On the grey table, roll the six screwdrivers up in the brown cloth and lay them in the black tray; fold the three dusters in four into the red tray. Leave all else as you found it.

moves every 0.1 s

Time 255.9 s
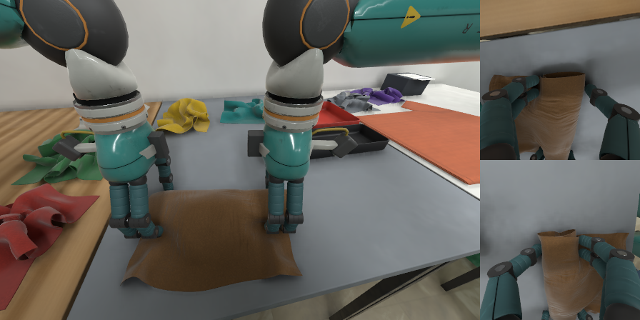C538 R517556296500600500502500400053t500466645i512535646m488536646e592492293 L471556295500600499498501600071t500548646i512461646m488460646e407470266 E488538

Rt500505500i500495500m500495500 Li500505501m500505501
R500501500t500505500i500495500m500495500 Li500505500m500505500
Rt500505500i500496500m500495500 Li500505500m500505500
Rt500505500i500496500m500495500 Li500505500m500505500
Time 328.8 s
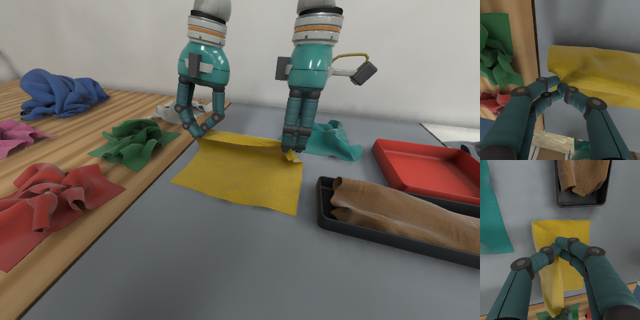C538 R521543315496599484472484405000t500493646i512501645m488504647e587481283 L478543327480597489595516472000t500504646i512492648m488498645e432470288 E500538

R497509484494500502500 L498508484495498508500
R497510485493500502500 L498510485496498508500
R497510486494500502500 L498511486496499508500
R497511487495500502500 L498512487496499507500
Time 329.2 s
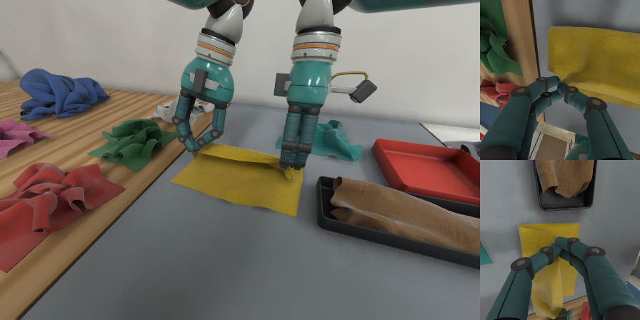C538 R520547307493596475472473408000t500493646i512501645m488504647e587484282 L477547320468593482592527473000t500504646i512492648m488498645e436472288 E500538

R498510489496500502500 L498511489497499505500
R499509492497500501500 L498509492498499504500
R499507495 L498506495
R499505496499500500500 L499505496
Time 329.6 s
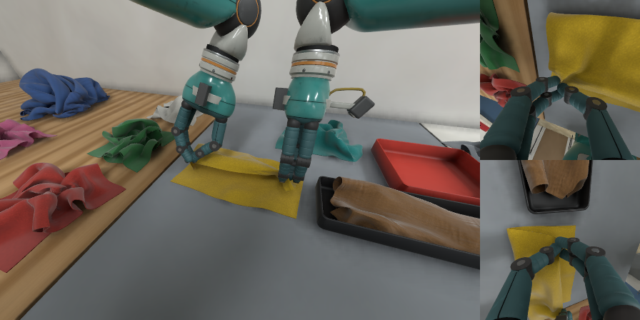C538 R519551304492595471473470409000t500493646i512501645m488504647e587487281 L476551317464591479591531473000t500504646i512492648m488498645e438475288 E500538

L500503498500500501500
hold
L500500500
hold
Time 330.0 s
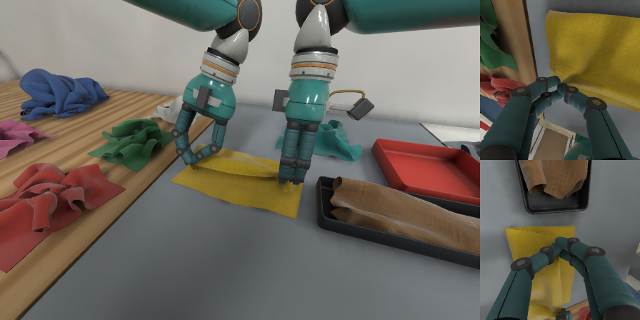C538 R519551303492595471473469409000t500493646i512501645m488504647e587488281 L476551316463590479591531473000t500504646i512492648m488498645e439475288 E500538

hold
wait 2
R500502499 L499500499
R500504499 L498500497
R500505498 L498501496
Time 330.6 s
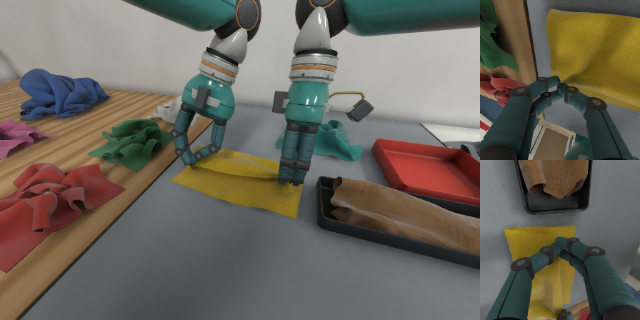C538 R519552303491595471473469409000t500493646i512501645m488504647e587488280 L476551316463590479591531473000t500504646i512492648m488498645e438475288 E500538

R500504498 L498501497
L498500498
L499500499
hold
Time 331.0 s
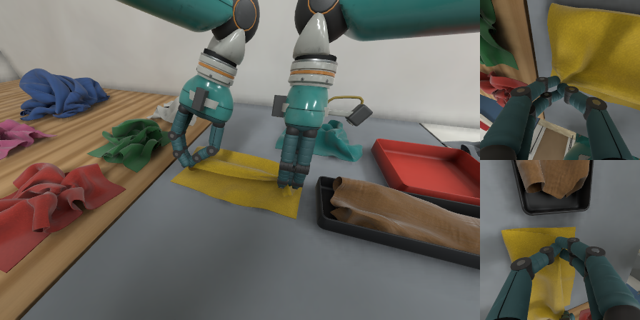C538 R519553303491595471473469409000t500493646i512501645m488504647e587488280 L475551315463590479591531473000t500504646i512492648m488498645e437475288 E500538

hold
R500500500t500510494i500497498m500490495 Lt500489494i500511495m500504497
Rt500499498i500507500m500501498 Lt500501498i500501498m500494500
Rt500487500i500517501m500514499 Lt500513500i500489499m500487501
Rt500484501i500515501m500518500 Lt500519500i500485499m500481501
Rt500484501i500516501m500517500 Lt500518500m500484501
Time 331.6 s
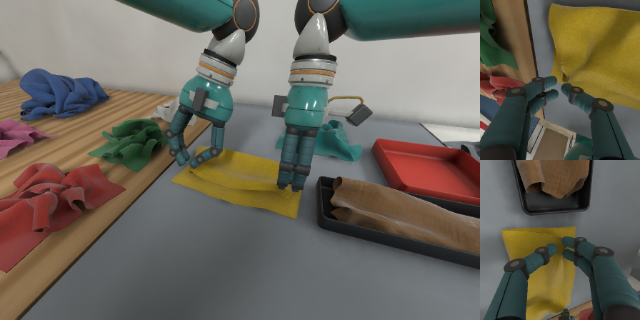C538 R519553303492595471473469409013t500484645i512513646m488514646e587489280 L475551315463590479591531473012t500514645i512484646m488487646e437475288 E500538

Rt500492500i500510501m500509500 Lt500510500
hold
hold
hold
R500500499 L499499500
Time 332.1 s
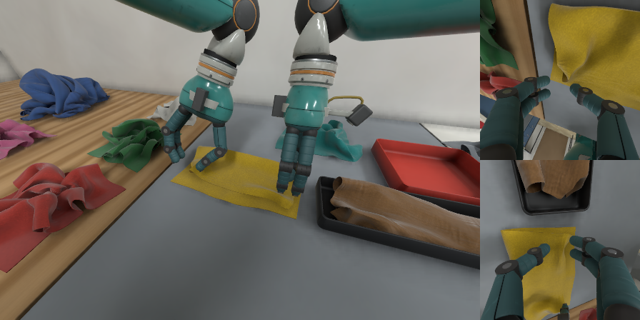C538 R519553303492595471473469409030t500476645i512523647m488523646e587489280 L475551315463590479591531473030t500524645i512477646m488477646e437475288 E500538

hold
R500499499
L500500499
hold
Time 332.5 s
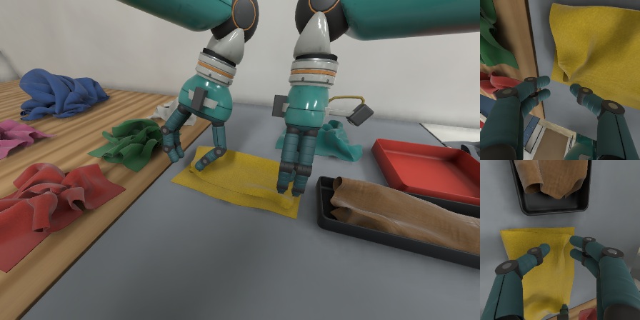C538 R519553302492595471473469409030t500476645i512523647m488523646e588488280 L475551314463590479591531473030t500524645i512477646m488477646e436475288 E500538

R500499499 L499499499
hold
hold
hold
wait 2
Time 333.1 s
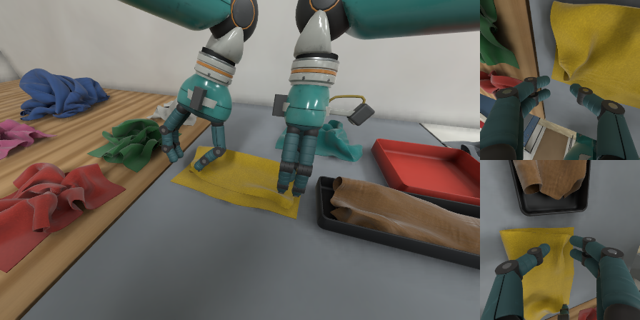C538 R519552302492595471473469409030t500476645i512523647m488523646e588488280 L474551314463590479591531473030t500524645i512477646m488477646e436474288 E500538

R499500499501500500500t500498500i500502500m500502500 L500498500501497499500t500502500i500498500m500498500
R499499499502500500500 L501496500504493498500
R499498499503500499500 L501494499506489497500
R498497499504500498500 L501493499508487497500m500499500
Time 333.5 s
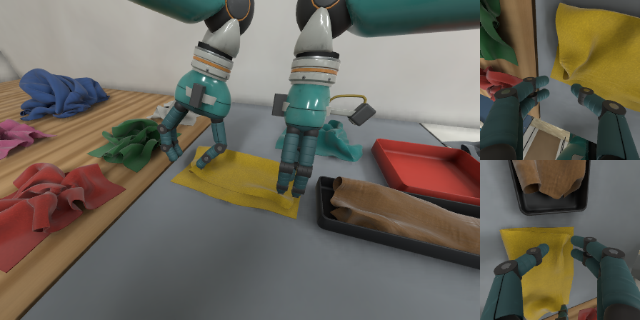C538 R519552302492596473473472408033t500474645i512524647m488525646e588488280 L475549314467592481594530483033t500526645i512475646m488476646e433473288 E500538

R497497499505500498500 L502493499508486497500
R498497499505500499500 L502493499508485497500
R499498499504500499500 L502495500507484497500
R499499499503500499500 L502497500505484498500
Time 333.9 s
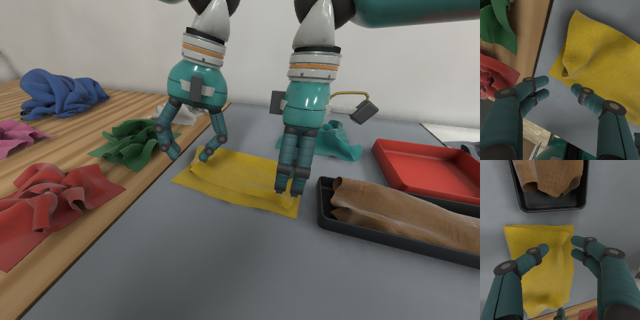C538 R518551301494598479472478406034t500474645i512525647m488525646e589486280 L476547314474595485596527505034t500526645i512475646m488475646e427471288 E500538

R499500499502500499500 L501500500504483499500
R499500499502500499500 L502501499503483499500
R499500499502500499500 L502501499503483498500
R499500499502500500500 L502501499504483498500e494497499
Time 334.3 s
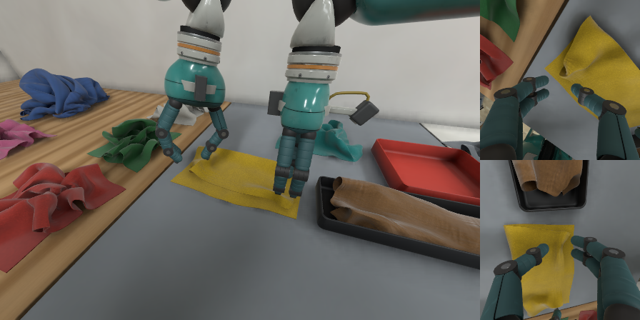C538 R518551301496598483472483406034t500474645i512525647m488525646e589486280 L477547314481597485591523534034t500526645i512475646m488475646e424471287 E500538

R499500499502500500500 L501501499504484499500
R499500499502500499500 L502501500503484499500
R499500499502500499500 L502502499503483499500
R499500499502500499500 L502501499503483498500
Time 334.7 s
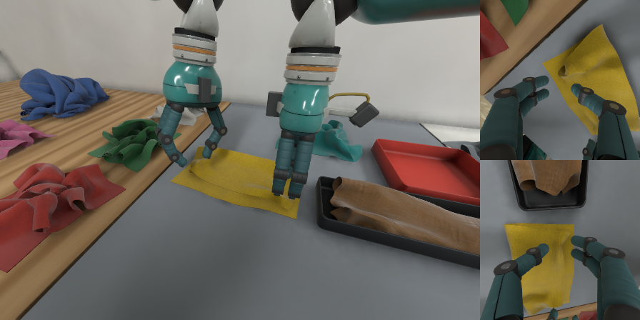C538 R517551301496599486472486405034t500474645i512525647m488525646e589486281 L478547314486598486582520554034t500526645i512475646m488475646e422470287 E500538

R500500499502500500500 L501501499503483498500
R499500499503500500500 L502501499503483499500
L502501499504483499500
R499501499502500499500 L502501500504483499500
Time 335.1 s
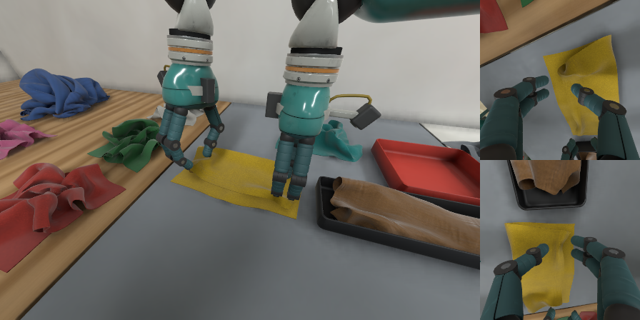C538 R517551300497599490472489405034t500474645i512525647m488525646e589486280 L479548313491599488565515574034t500526645i512475646m488475646e419471286 E500538

R499501499502500499500 L501502500503484499500
R499500499502500499500 L501502499503484499500
R500500499502500499500 L502502499504483498500
R500501499502500499500 L502503499504484498500
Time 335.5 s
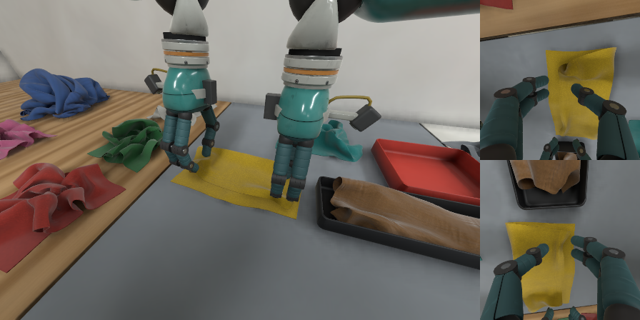C538 R517551300498600493471493404034t500474645i512525647m488525646e589485281 L479549313496600493542508590034t500526645i512475646m488475646e416471285 E500538

R499502500502500500500 L501504499502487499500
R499502500 L501505499501491499500
R500502499 L501507500
R500502500 L500509500501499500500
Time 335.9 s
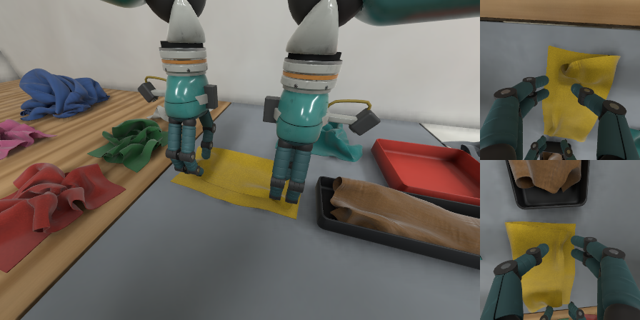C538 R517552300498600495472494404034t500474645i512525647m488525646e589486280 L480551313499600495529505596034t500526645i512475646m488475646e415472285 E500538

R500502500 L500506500
L500502500
hold
hold
R500504500 L500504500
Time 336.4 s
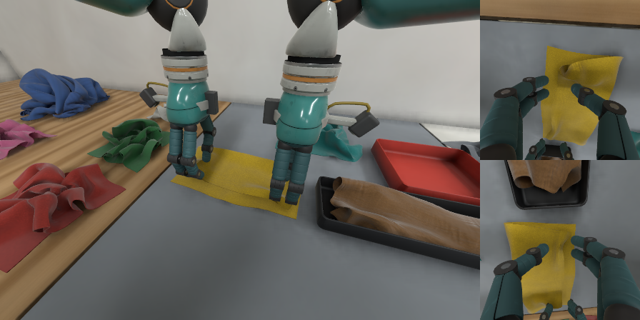C538 R516553300498600495471494404034t500474645i512525647m488525646e589486280 L480553313499600495529505596034t500526645i512475646m488475646e415473285 E500538

R500507500 L500507500
R499508500 L499508501
R499508501 L499508501
R499509501 L499509500
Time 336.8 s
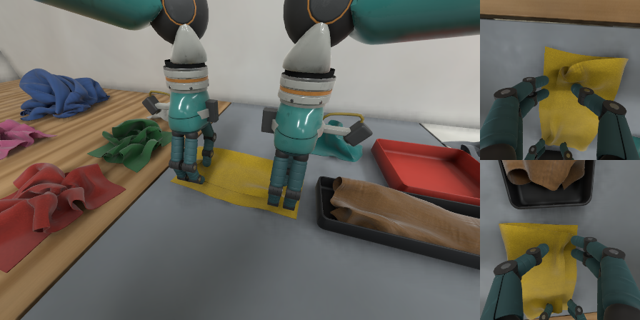C538 R516556300498600495471494404034t500474645i512525647m488525646e588488280 L480556313499600495529505596034t500526645i512475646m488475646e416475285 E500538

R499508500 L499508500
L500504501
hold
hold
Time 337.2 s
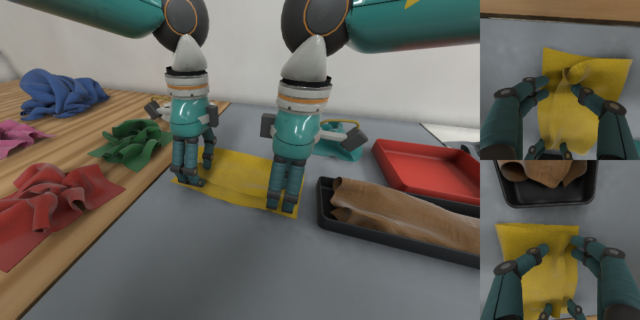C538 R516558300498600495471494404034t500474645i512525647m488525646e588489280 L480558313499600495529505596034t500526645i512475646m488475646e416476284 E500538

hold
hold
hold
R500501500
R500502500 L500501500
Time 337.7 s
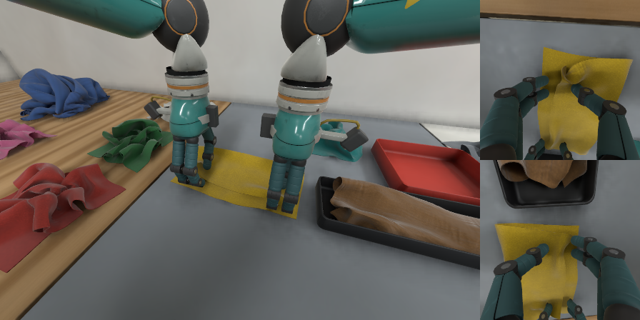C538 R516558300498600495471494404034t500474645i512525647m488525646e588489280 L480558313499600495529505596034t500526645i512475646m488475646e416476284 E500538

hold
hold
hold
R501500501t500503500i500497500m500497500 L500500501t500497500i500503500m500503500
R501500502t500505500i500495500m500495500 L500500502t500495500i500504500m500504500
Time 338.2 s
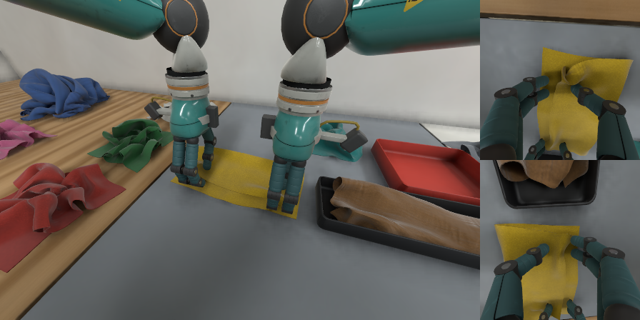C538 R516558300498600495472494404031t500475645i512523647m488524646e588489280 L480558314499600495529505596031t500525645i512476646m488477646e416477284 E500538

R501500503 L501500503i500504500m500504500
R501500503t500504500i500495500m500495500 L501500503t500495500i500504500m500504500
R501500503t500504500i500495500m500495500 L501500503t500495500i500504500m500504500
R501500503t500504500i500495500 L501500503t500495500i500504500m500504500
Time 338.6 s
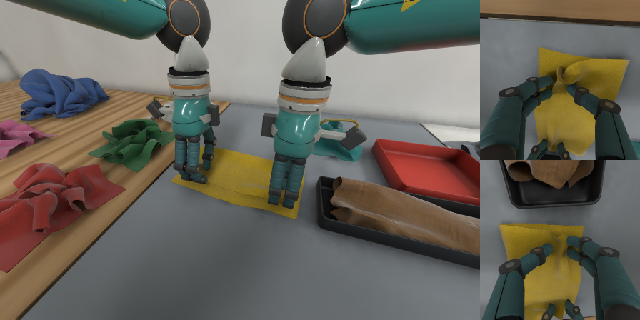C538 R517558302498600495471494404020t500481645i512517647m488518646e588489280 L480558315499600495529505596020t500518645i512481646m488481646e417477285 E500538

R500500503t500504500i500495500m500495500 L501500503t500495500i500504500m500504500
R500500502t500504500i500495500m500495500 L501500502t500495500i500504500m500504500
R501500502t500504500i500495500m500495500 L501499502t500495500i500504500m500504500
R501500503t500504500i500495500m500495500 L501499503t500495500i500504500m500505500
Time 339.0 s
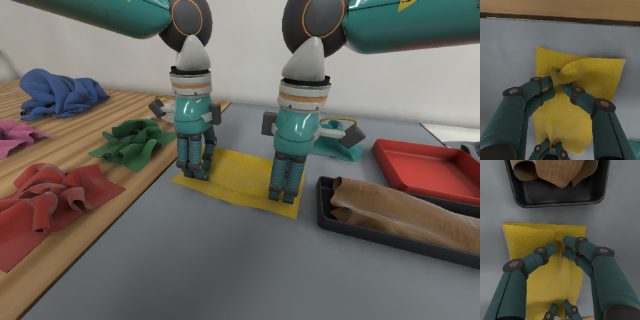C538 R517558302498600495472494404011t500485645i512513647m488513647e588489280 L480558316499600495529505596011t500513645i512485646m488485646e418477285 E500538

R501500503t500504500i500495500m500495500 L500500503t500495500i500504500m500505500
R501500503t500504500i500495500m500495500 L500500503t500495500i500504500m500505500
R501500503t500504500i500495500m500495500 L501500503t500495500i500505500m500505500
Rt500504500i500494500m500495500 L501500503t500495500i500505500m500505500
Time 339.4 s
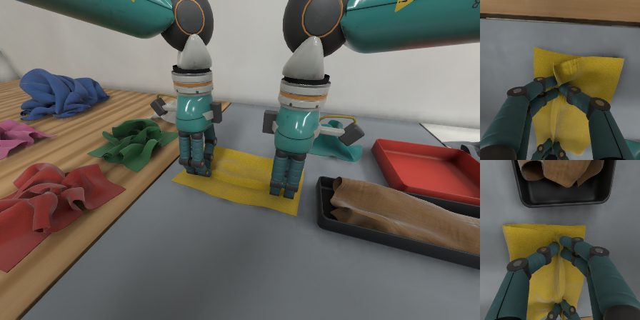C538 R517558304498600495471494404000t500490645i512507647m488507647e587489280 L481558317499600495529505596000t500507646i512490647m488491647e419477285 E500538

R500500501t500505500i500494500m500495500 Lt500495500i500505500m500505500
Rt500505500i500493500m500494500 Lt500495500i500505500m500506500
Rt500502499i500496498m500497499 Li500506499m500506499
Rt500509496i500491496m500492496 Lt500498499i500507499m500507499
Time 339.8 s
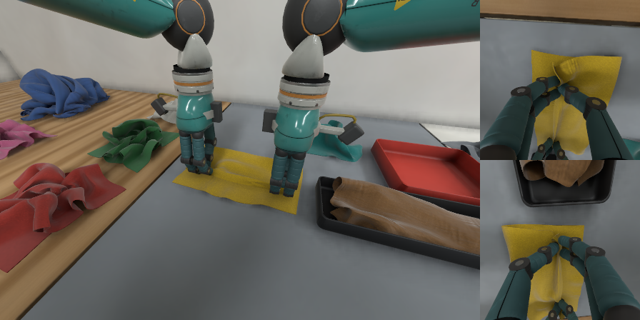C538 R517558304498600495471494404000t500490647i512505649m488506648e587489280 L481558317499600495529505596000t500505647i512492648m488494647e419477285 E500538

Rt500514493i500487494m500488494 Li500508499
Rt500517492i500485493m500486493 Lt500494497i500505497m500504498
Rm500486494 Lt500488495i500508496m500507497
Lt500483492i500511494m500510495
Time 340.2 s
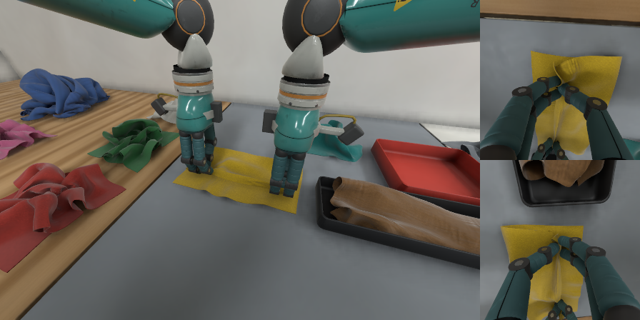C538 R517558304498600495471494404000t500490646i512505648m488506648e587489280 L481558317499600495529505596000t500505646i512493648m488497647e419477285 E500538

Lt500483492i500513494m500511495
Lm500510495
hold
hold
R501498500 L500498500
